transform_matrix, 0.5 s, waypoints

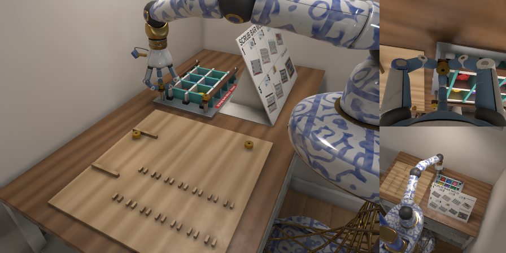R 685 -22 68, 0 1 -100, -34 -94 -1, 24, tips 0 -20 132, 18 10 132, -17 9 133. Base. Camera 170 684 522, 40 -70 -59, -87 -48 -2
matrix: 0.941 -0.337 0.004 0.685 -0.337 -0.941 0.008 -0.022 0.001 -0.009 -1.000 0.068; gripper: 0.024; thumb: 0.000 -0.020 0.132; index: 0.018 0.010 0.132; middle: -0.017 0.009 0.133
base: 0.000 0.000 0.000

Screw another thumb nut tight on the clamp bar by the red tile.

matrix: 0.766 0.643 0.003 0.685 0.643 -0.766 0.006 -0.022 0.006 -0.003 -1.000 0.068; gripper: 0.028; index: 0.019 0.011 0.132; middle: -0.019 0.011 0.133
